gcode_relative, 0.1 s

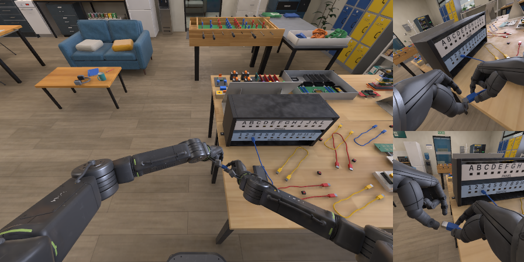R 472 -136 109, 32 56 -76, 86 -50 0, 1, tips 12 32 104, 13 54 105, 6 38 52, -8 35 47, -18 35 43. L 487 -105 136, -17 -31 -94, -87 49 0, 11, tips 13 -23 104, 13 -56 105, 6 -37 60, -8 -33 53, -18 -34 48. Base. Head 0 48. Camera 133 -1 741, 67 0 -75, 0 -100 0

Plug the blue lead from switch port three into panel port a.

T1 G91 G1 X4.3 Y-5.9 Z19.4 A0.0 B-0.3 C-1.3 S0.5
T2 G91 G1 X3.9 Y5.8 Z7.6 A-0.5 B0.2 C2.3 S11.4
T2 M100 (little) -0.2 0.2 0.9
